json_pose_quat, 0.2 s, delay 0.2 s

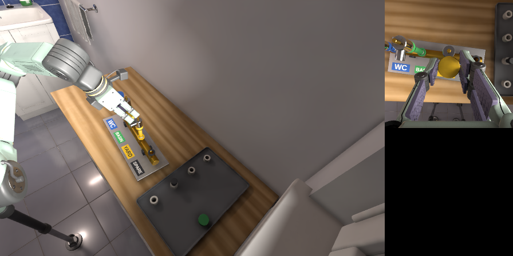R 603 37 230, 44 4 -90, 10 -100 0, 34. Base. Camera 460 -422 688, 46 47 -75, 78 -62 10
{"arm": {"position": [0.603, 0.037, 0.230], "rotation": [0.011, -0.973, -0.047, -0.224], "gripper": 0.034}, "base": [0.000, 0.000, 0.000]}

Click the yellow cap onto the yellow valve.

{"arm": {"position": [0.634, 0.040, 0.223], "rotation": [0.009, -0.974, -0.043, -0.223], "gripper": 0.000}}
